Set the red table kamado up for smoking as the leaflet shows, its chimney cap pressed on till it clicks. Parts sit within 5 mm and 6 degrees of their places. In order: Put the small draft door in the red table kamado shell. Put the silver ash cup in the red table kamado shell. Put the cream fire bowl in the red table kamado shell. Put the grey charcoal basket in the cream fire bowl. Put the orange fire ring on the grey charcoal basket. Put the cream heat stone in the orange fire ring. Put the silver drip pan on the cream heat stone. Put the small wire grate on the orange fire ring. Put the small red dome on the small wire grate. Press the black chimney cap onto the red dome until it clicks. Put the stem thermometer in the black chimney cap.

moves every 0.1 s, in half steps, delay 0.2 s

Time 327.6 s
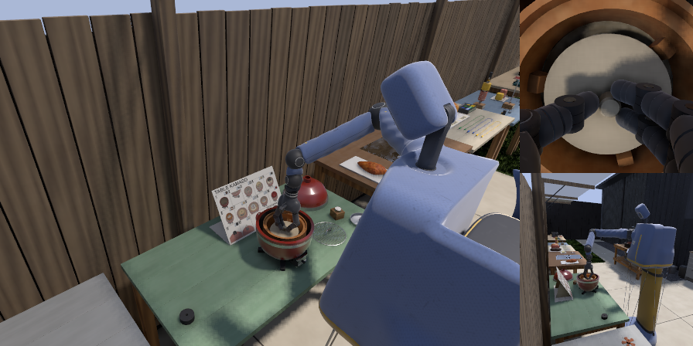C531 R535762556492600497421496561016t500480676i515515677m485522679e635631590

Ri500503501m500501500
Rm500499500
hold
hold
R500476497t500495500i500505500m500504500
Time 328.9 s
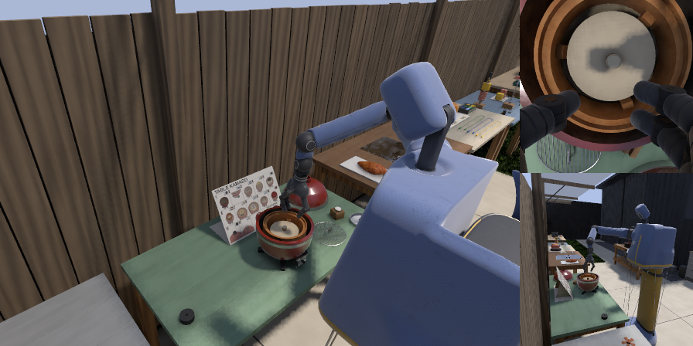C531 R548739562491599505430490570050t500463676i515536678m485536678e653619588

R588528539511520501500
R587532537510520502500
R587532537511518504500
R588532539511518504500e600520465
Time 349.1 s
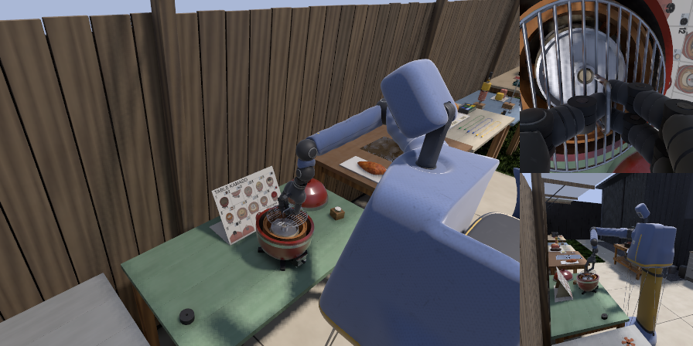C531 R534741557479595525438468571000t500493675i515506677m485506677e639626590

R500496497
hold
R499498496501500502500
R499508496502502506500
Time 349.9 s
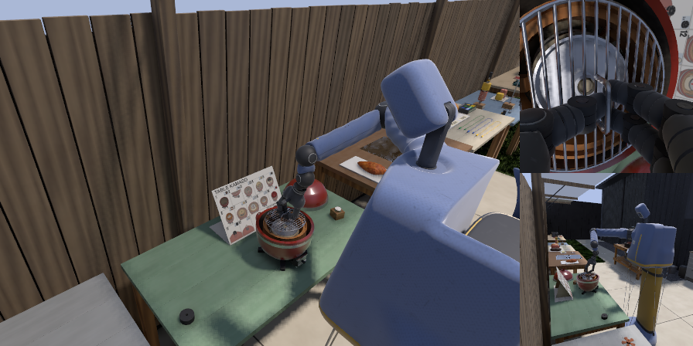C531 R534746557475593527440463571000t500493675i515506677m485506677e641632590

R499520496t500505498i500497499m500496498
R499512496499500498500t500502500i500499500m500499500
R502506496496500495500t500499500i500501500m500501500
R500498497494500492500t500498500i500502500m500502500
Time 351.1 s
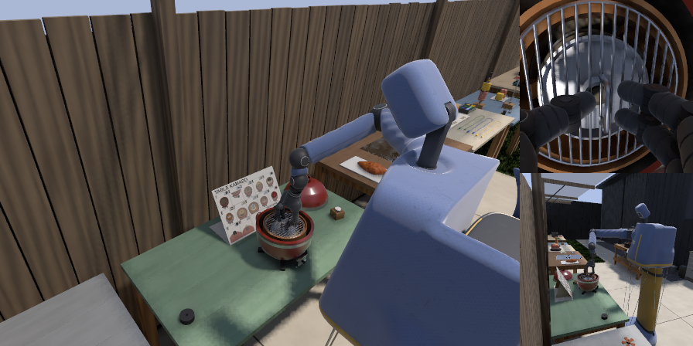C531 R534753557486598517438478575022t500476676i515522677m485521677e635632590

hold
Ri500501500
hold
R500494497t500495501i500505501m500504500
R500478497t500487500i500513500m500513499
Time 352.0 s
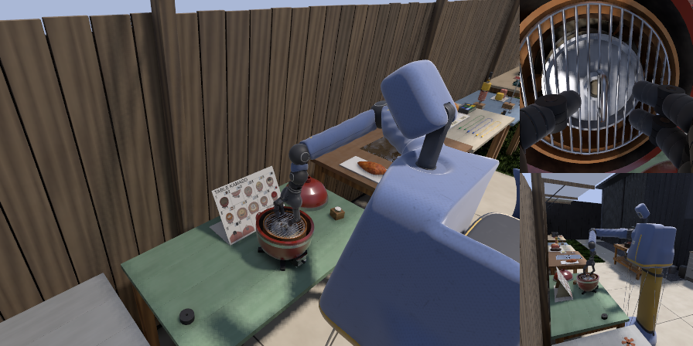C531 R535744558486598516438479575059t500458676i515540678m485540678e637627590

R533460572507494502500
R540484586508494504500
R542500592508494504500
R541508591509494505500e587508486
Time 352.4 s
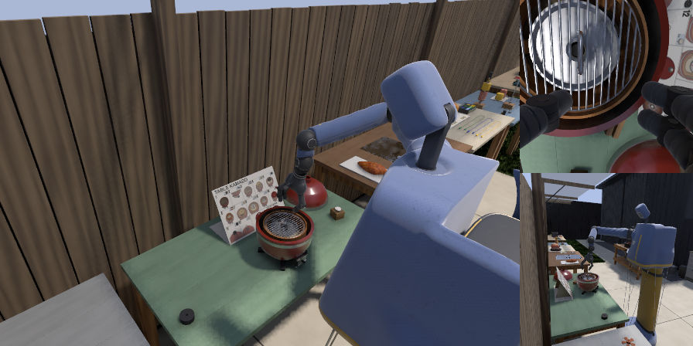C531 R541734572484597520436474572066t500455676i515544678m485544678e652622588

R541508591509494505500e583506484
R539506589509494505500e579508482
R542508590509494505500
R543506591511494504500
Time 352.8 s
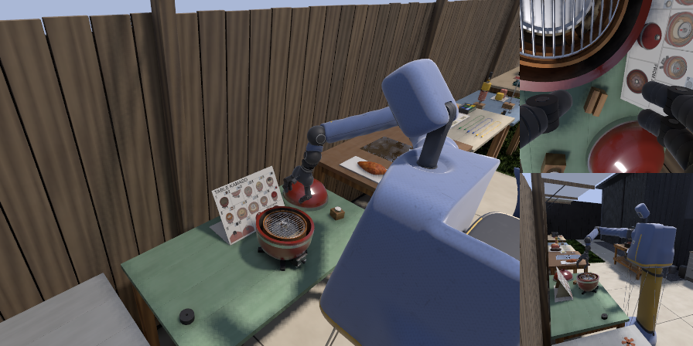C531 R550737593480595525433468567066t500455676i515544678m485544678e670624585

R543508591510494502500
R541506591509494505500e553508480
R541508591509494505500e553506480
R541506591511494504500e547512482
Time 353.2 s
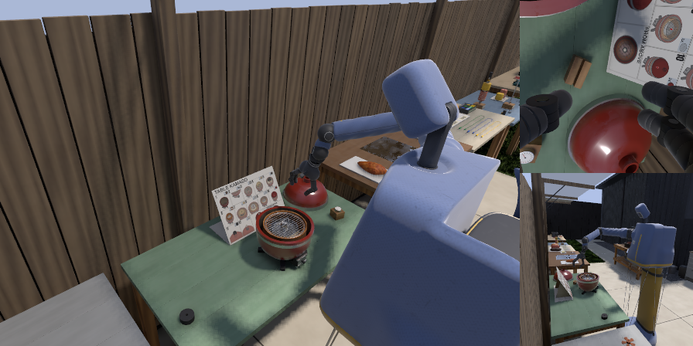C531 R559739614476592530431462562066t500455676i515544678m485544678e683625581

R541504591511496504500e539508484
R542510590510496502500e531512487
R541506591507494502500e524506491
R541506591506494501500
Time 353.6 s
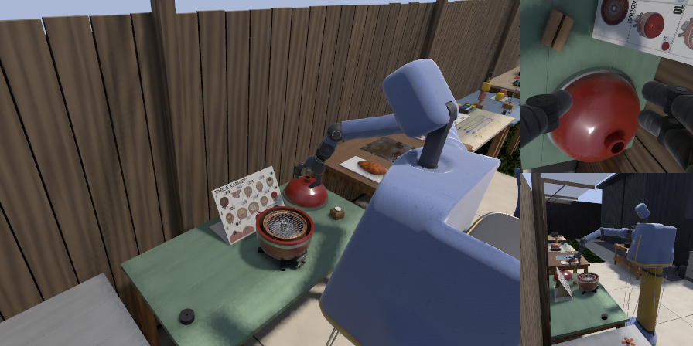C531 R568741636473590535429457556066t500455676i515544678m485544678e691627577

R542506592504494499500
R541506591504494499500
R538504588504494499500
R536508582503496497500e478502511
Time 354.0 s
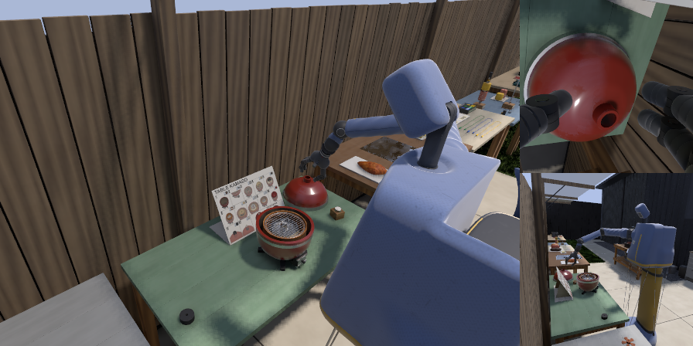C531 R577743657471589536426456551066t500455676i515544678m485544678e692628576

R533514572503496497500
R518520544
R510528515
R501516502
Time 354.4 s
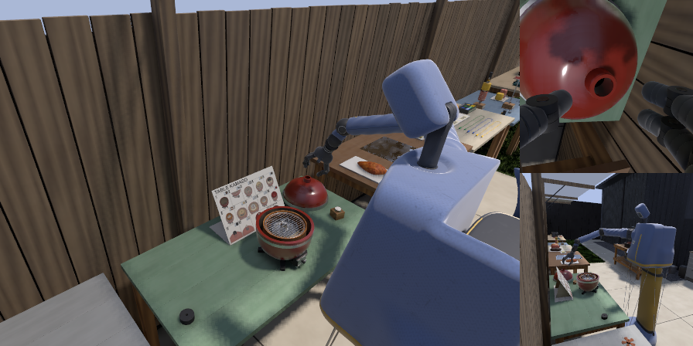C531 R584747672471589536424456548066t500455676i515544678m485544678e690628578

hold
hold
hold
R497502503493500495500t500504500i500496500m500496500
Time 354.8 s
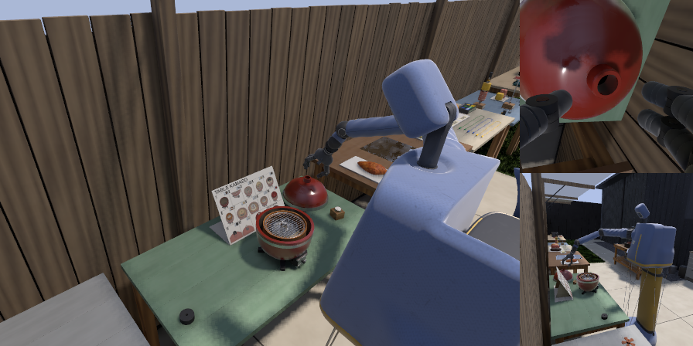C531 R584750673471589536424456548066t500455676i515544678m485544678e688630578

R494510508487500490500t500505500
R486514514482500484500t500503500i500497500m500497500
R485518520475500479500t500506499i500495499m500495499
R484516521473500476500t500501500i500499500m500499500
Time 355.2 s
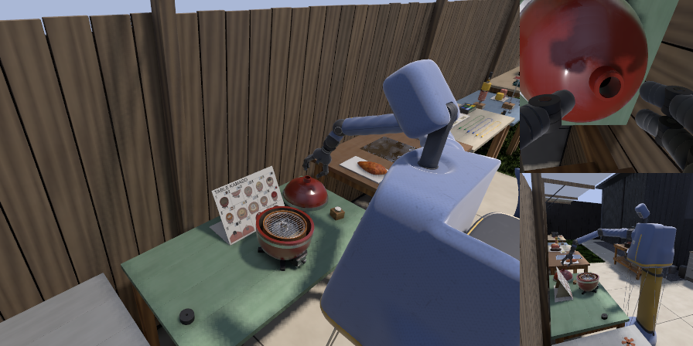C531 R583753675477593528422465551059t500459676i515541678m485541678e678630582

R484516521474502477500
R485518517475502479500e337532522
R489518514479500481500t500500501i500499500m500499500e336550515
R491522508486500486500t500502500i500498500m500498500
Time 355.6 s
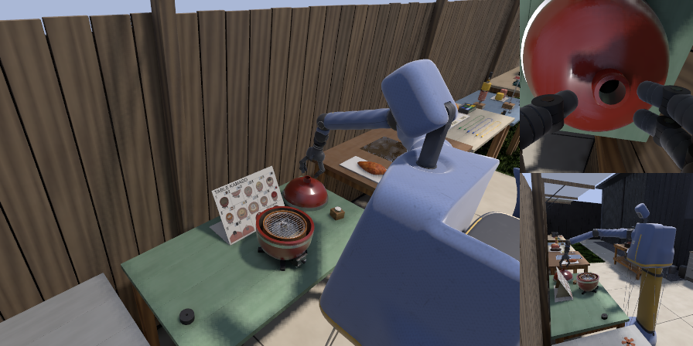C531 R580758680492599509418489556057t500460676i515539678m485539678e648633589

R494530499491502492500t500506499i500496499m500496499
R499522496t500500499i500499500m500499500
Rt500499500
R500496497
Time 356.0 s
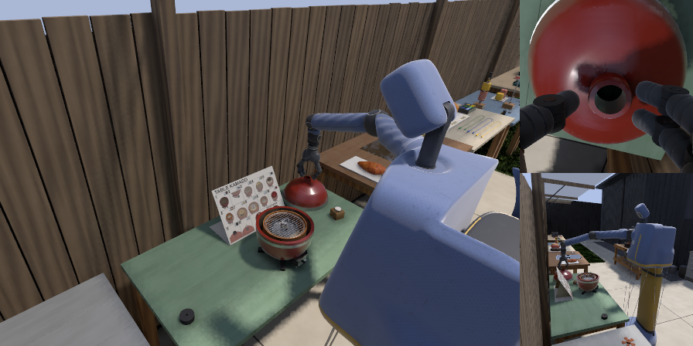C531 R579764681499600500418499557051t500463676i515537677m485537678e631640589

hold
Rm500499500
Rt500502500i500499500m500498500
R500498497t500507499i500495499m500495499
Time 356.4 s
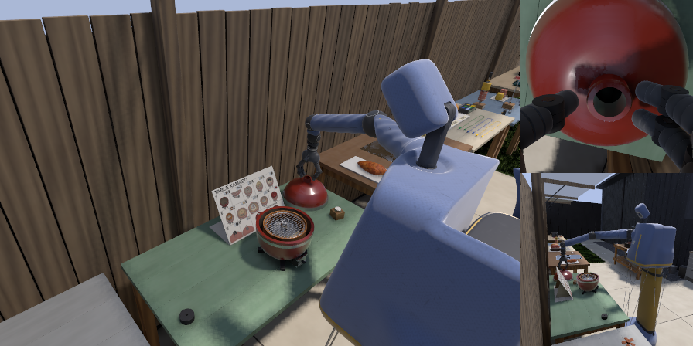C531 R579764682499600501418498557054t500461676i515538678m485538678e630640589

R500498497t500505500i500495500m500495500
Rt500504500m500495500
Rt500504501i500496501m500496501
Rt500504500i500496500m500496500
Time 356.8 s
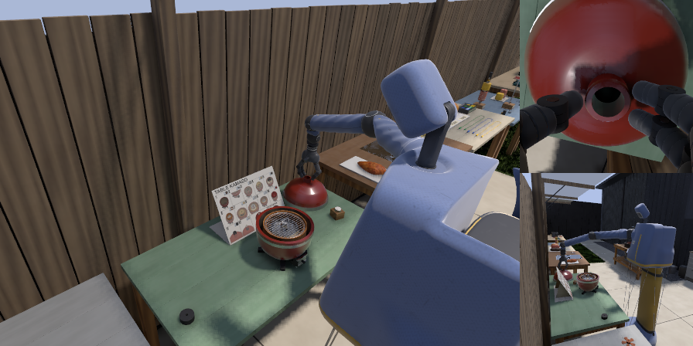C531 R579765682499600501418499557044t500466676i515533678m485533678e629640589

Rt500504500i500495500m500495500
Rt500505500i500495500m500495500
Ri500495500m500499500
Rt500499500i500495500
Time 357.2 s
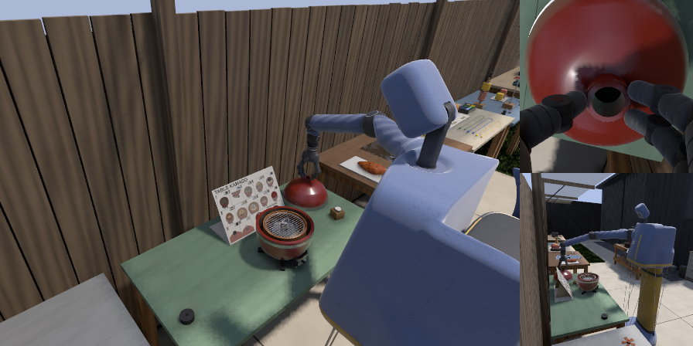C531 R579765682499600501418498557036t500470676i515529678m485529678e629640589

Rt500505498i500497499m500495498
hold
Rt500506499
Ri500497499m500496500
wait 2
Rm500496499
hold
R500502497
R502506496
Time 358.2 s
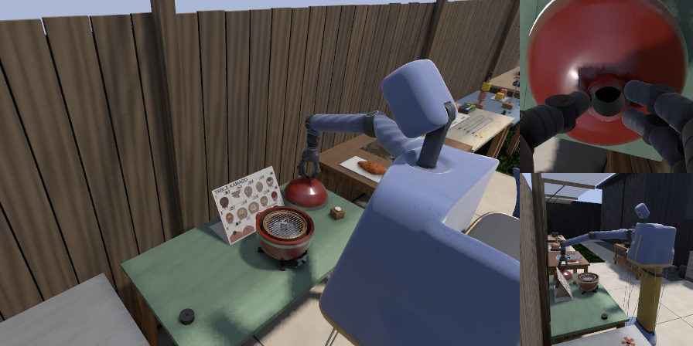C531 R579764682499600501418498557032t500472677i515526678m485527678e630640589

R501510494
R502514496
R502518496
R502524496
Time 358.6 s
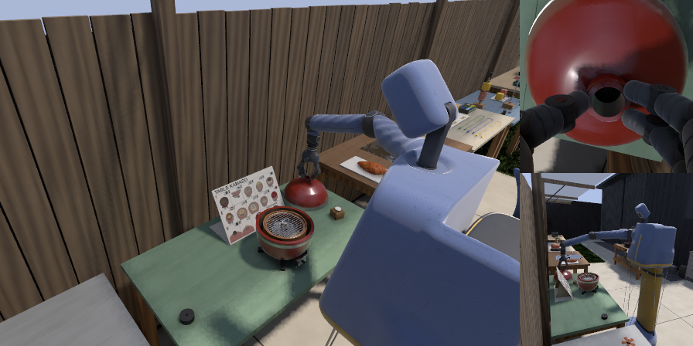C531 R579765682499600501418498557032t500472676i515526677m485527678e628641589

R502528496
R502528496
R502530496
hold
